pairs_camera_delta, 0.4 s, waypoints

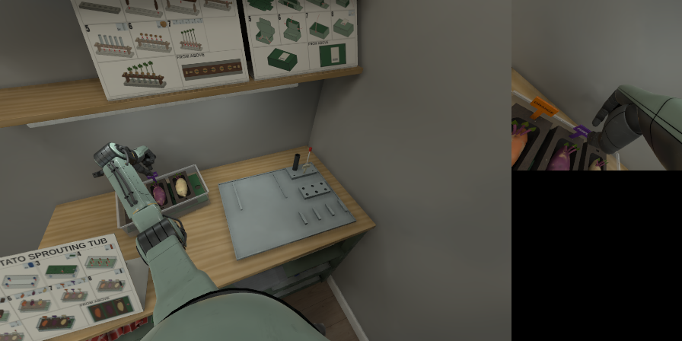R -478 -3 885, 18 55 81, -32 -75 58, 4, tips 20 39 149, 21 73 150, 8 52 89, -13 49 80. Base. Camera 798, 0 -70 -71

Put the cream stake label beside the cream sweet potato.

position x=+77 y=-30 z=-15 rotation rx=+1.0 ry=+0.2 rz=+1.0 grip=-1 thumb thumb_x=+0 thumb_y=+0 thumb_z=+0 index index_x=+0 index_y=+1 index_z=+1 middle middle_x=+0 middle_y=+0 middle_z=+0 ring ring_x=+0 ring_y=+0 ring_z=+0
